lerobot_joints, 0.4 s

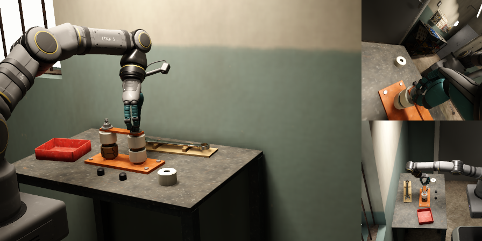R joints -16 58 -37 51 12 110 148, 505 -44 906, 0 0 -100, -95 -32 0, 12, tips 13 27 104, 20 51 104, 5 51 104. Torso joints 492. Base. Camera -610 -860 1319, 82 50 -28, 51 -86 -6
{"j1.pos": -16.5, "j2.pos": 58.5, "j3.pos": -36.9, "j4.pos": 50.6, "j5.pos": 12.4, "j6.pos": 110.5, "j7.pos": 147.8, "grip.pos": 15, "thumb_x.pos": 13.0, "thumb_y.pos": 27.1, "thumb_z.pos": 103.9, "index_x.pos": 20.0, "index_y.pos": 51.4, "index_z.pos": 104.4, "middle_x.pos": 5.1, "middle_y.pos": 51.4, "middle_z.pos": 104.1, "t1.pos": 492.4, "forward.pos": 0.0, "left.pos": 0.0, "turn_left.pos": 0.0}

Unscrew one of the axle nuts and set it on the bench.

{"j1.pos": -33.2, "j2.pos": 39.8, "j3.pos": -37.0, "j4.pos": 83.3, "j5.pos": -12.7, "j6.pos": 75.5, "j7.pos": 112.3, "grip.pos": 0, "thumb_x.pos": 13.9, "thumb_y.pos": 39.5, "thumb_z.pos": 99.9, "index_x.pos": 19.5, "index_y.pos": 48.1, "index_z.pos": 103.5, "middle_x.pos": 5.1, "middle_y.pos": 47.2, "middle_z.pos": 103.0, "t1.pos": 492.3, "forward.pos": -0.1, "left.pos": 0.0, "turn_left.pos": 0.0}
